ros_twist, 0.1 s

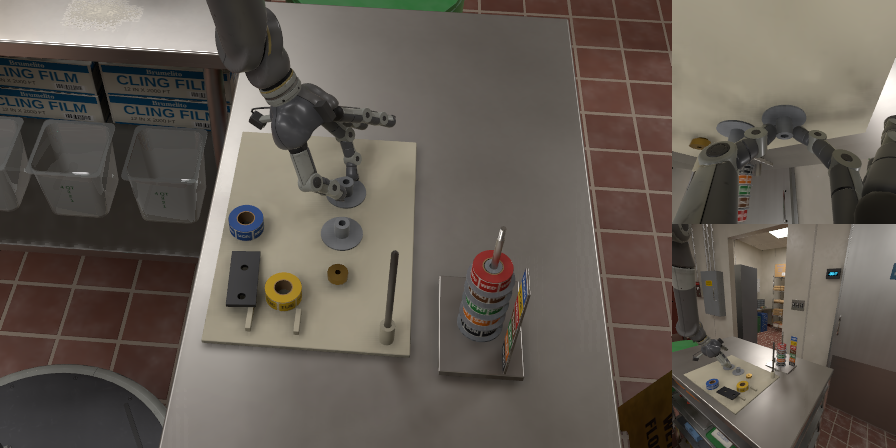R 646 -8 41, 37 -41 -84, 80 60 6, 20, tips 0 -22 177, 30 125 157, 0 22 179, -30 125 157. Base. Camera 233 -884 1137, 26 57 -78, 91 -41 1

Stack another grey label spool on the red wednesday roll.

twist: {linear: {x: 0.000, y: 0.000, z: 0.086}, angular: {x: 0.00, y: 0.00, z: 0.00}}
gripper: {position: 0.005}
thumb: {thumb_x: 0.000, thumb_y: 0.038, thumb_z: -0.017}
index: {index_x: 0.000, index_y: -0.035, index_z: 0.030}
middle: {middle_x: 0.000, middle_y: -0.050, middle_z: -0.018}
ring: {ring_x: 0.000, ring_y: -0.035, ring_z: 0.030}
cmd_vel: {linear: {x: 0.000, y: 0.000}, angular: {z: 0.00}}
